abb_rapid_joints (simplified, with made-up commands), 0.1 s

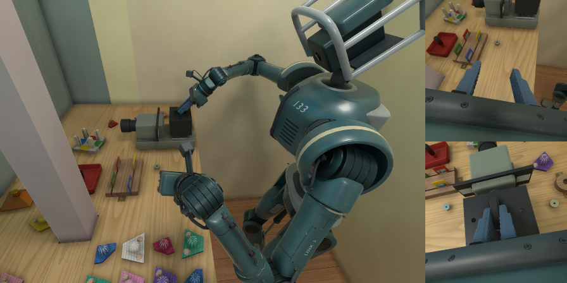R joints 79 64 -79 125 51 -64 -127, 508 -209 1084, 68 18 -71, 26 -97 1, 13. L joints 18 27 13 127 76 -97 136, 430 202 1114, 45 -71 -54, -89 -35 -28, 50. Torso joints 467. Base. Camera 310 608 1547, 5 -80 -60, -99 -12 7
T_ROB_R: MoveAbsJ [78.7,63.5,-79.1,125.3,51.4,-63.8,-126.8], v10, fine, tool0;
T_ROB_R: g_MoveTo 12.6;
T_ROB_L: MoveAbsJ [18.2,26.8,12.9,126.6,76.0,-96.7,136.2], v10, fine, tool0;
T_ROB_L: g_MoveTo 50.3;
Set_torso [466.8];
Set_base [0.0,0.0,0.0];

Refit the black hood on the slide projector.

T_ROB_R: MoveAbsJ [78.0,63.8,-79.4,126.0,49.7,-63.9,-125.6], v30, fine, tool0;
T_ROB_R: g_MoveTo 6.1;
Set_base [0.1,0.1,0.0];
